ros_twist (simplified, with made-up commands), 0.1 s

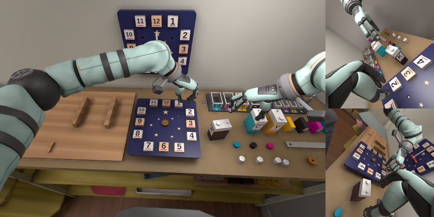R 432 -228 164, -1 -1 -100, 39 92 -1, 61, tips 13 3 104, 18 79 107, 4 75 105. L 512 -59 124, 1 -2 -100, -9 100 -2, 14, tips 13 -24 105, 18 -51 106, 3 -50 106. Base. Head 3 44. Camera 151 2 541, 61 4 -79, 5 -100 -1

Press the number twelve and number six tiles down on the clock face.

right_twist: {linear: {x: -0.063, y: 0.222, z: 0.002}, angular: {x: -0.03, y: -0.04, z: 0.07}}
right_gripper: {position: 0.059}
right_thumb: {thumb_x: 0.000, thumb_y: 0.018, thumb_z: 0.000}
right_index: {index_x: 0.000, index_y: 0.000, index_z: 0.000}
right_middle: {middle_x: 0.000, middle_y: -0.016, middle_z: 0.000}
left_twist: {linear: {x: 0.050, y: 0.087, z: 0.006}, angular: {x: 0.05, y: 0.00, z: 0.27}}
left_gripper: {position: 0.005}
left_thumb: {thumb_x: 0.000, thumb_y: -0.016, thumb_z: 0.000}
left_index: {index_x: 0.000, index_y: 0.019, index_z: 0.001}
left_middle: {middle_x: 0.000, middle_y: 0.018, middle_z: -0.005}
cmd_vel: {linear: {x: 0.000, y: 0.000}, angular: {z: 0.00}}
head: {pan: 0.00, tilt: 0.00}
